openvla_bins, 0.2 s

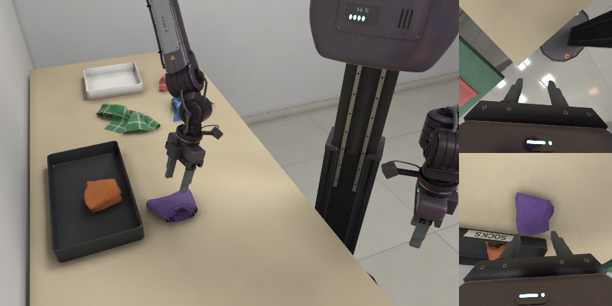R -142 74 1063, -28 87 41, 62 49 -61, 63. L 390 163 825, 1 80 60, 39 -55 74, 52. Base. Camera 803, 0 -80 -60

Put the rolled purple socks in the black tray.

127 131 126 135 109 112 165 128 128 128 128 128 128 122 128 128 128
